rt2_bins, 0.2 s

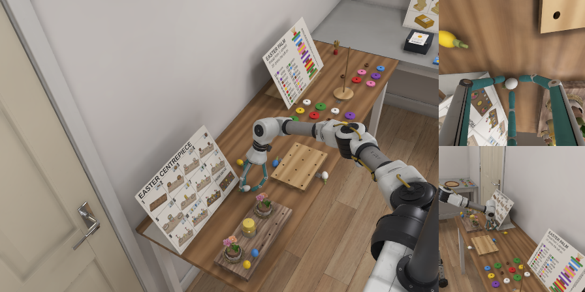R 657 -407 21, 14 33 -93, -80 59 9, 39, tips 0 -26 200, 23 13 200, -22 13 200. Base. Camera 21 509 1388, 45 -55 -70, -83 -55 -10

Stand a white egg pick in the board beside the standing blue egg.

0 128 128 128 128 128 128 199 128 128 128 128 128 128 128 128 128 128 128 128
